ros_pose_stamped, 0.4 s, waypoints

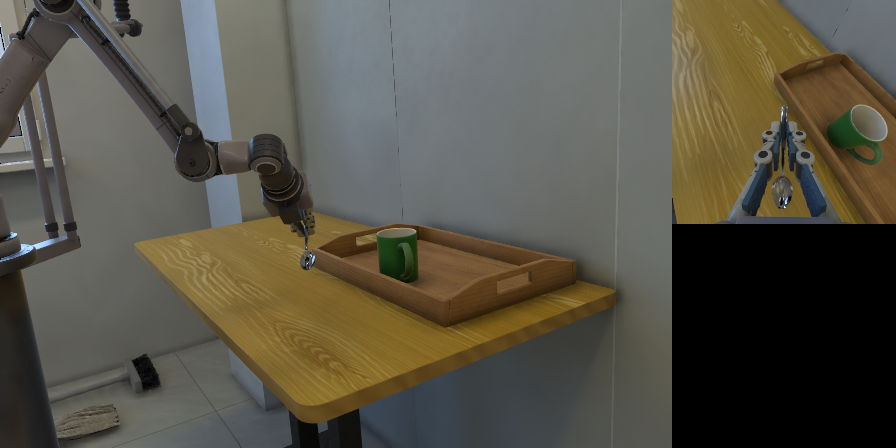R 440 301 868, -7 76 -65, 96 22 16, 7. Camera 773 -634 1078, -27 94 -21, 96 26 -9
pose: {position: {x: 0.4400, y: 0.3006, z: 0.8683}, orientation: {x: -0.538, y: -0.730, z: -0.315, w: 0.279}}
gripper: {position: 0.0068}

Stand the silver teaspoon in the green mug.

pose: {position: {x: 0.5163, y: 0.3517, z: 0.9273}, orientation: {x: -0.593, y: -0.578, z: -0.460, w: 0.320}}
gripper: {position: 0.0000}
